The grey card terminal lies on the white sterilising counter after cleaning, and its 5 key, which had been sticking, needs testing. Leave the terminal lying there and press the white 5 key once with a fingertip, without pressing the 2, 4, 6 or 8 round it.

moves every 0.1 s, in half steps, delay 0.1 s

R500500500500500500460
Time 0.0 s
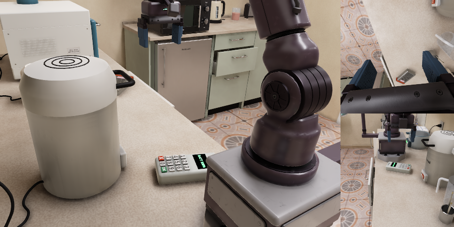C528 R491552450500600500412500452094e527481387

R503506492500492502460
R508516479500480506460
R513528463501470510460
R518540449501466512460
R521550437499464514474
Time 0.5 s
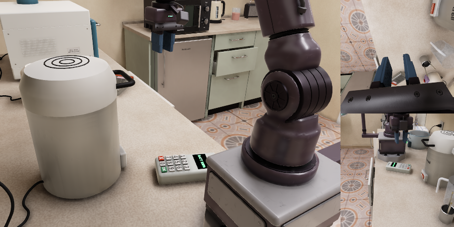C528 R493556444495600500421496438015e530479384

R521554433499464514500
R521556431499464512500
R521558431499462512500
R519560433499462512500
R517560435499464512500
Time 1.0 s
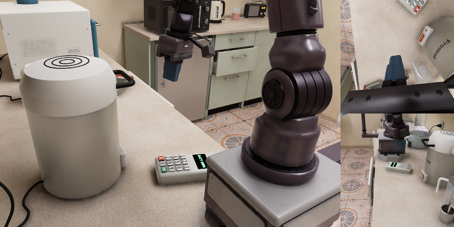C528 R499571426483598496448487416000e536475378

R517562435499464512500
R515564437499462512500
R513566439501462514500
R511566439501462514500
R509568442499462512500
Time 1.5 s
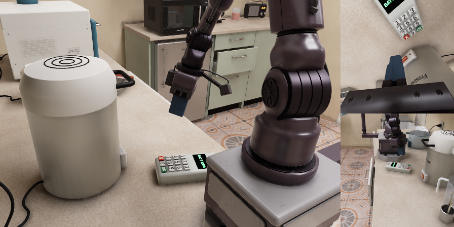C528 R503589409474596488481483403000e539477383

R504566446499462512500
R501556456499466512500
R501542466501468512500
R500526480501476508500
hold
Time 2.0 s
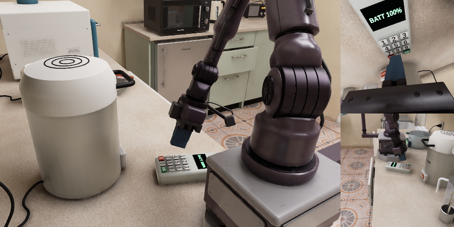C528 R504603397469593479514483402000e545487400

R500502500
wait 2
R494508498
R487522493
R483530493498500500500
R486532495
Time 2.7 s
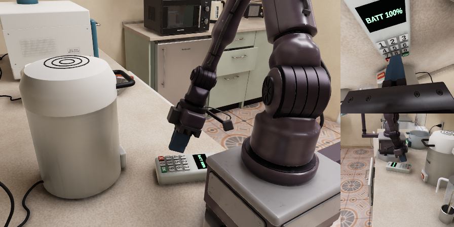C528 R502606396469593479516483403000e544491404

R494528498
R498520498
R500514500
R500512500
R500508500
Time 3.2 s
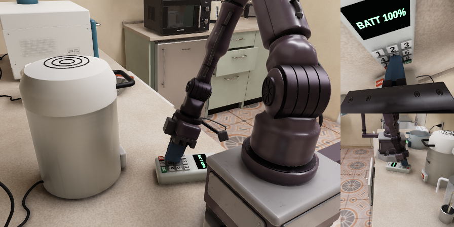C528 R500613395469592478516482403000e542497410

hold
hold
R500488500
R502468500500500500540
R510442501500500500540
R518424501500500500540
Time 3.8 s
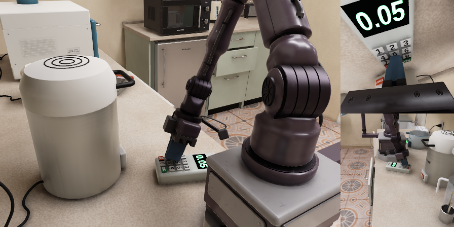C528 R501610395469593478516482403000e542495408

R524416504500500500540
R524418502500500500540
R520432502500500500540
R514452501498500500540
R506474498498500500524
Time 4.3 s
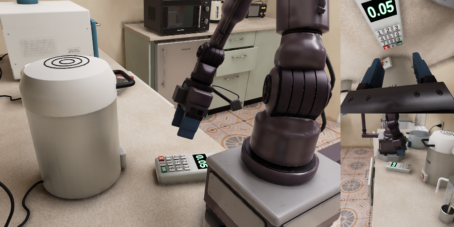C528 R506590396469593479516483403070e548478386

hold
R500500500
hold
hold
hold
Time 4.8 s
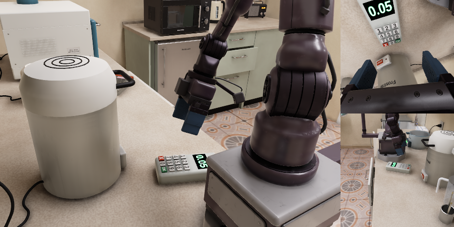C528 R507587396469593478516482403094e549476381

hold
hold
hold
hold
hold
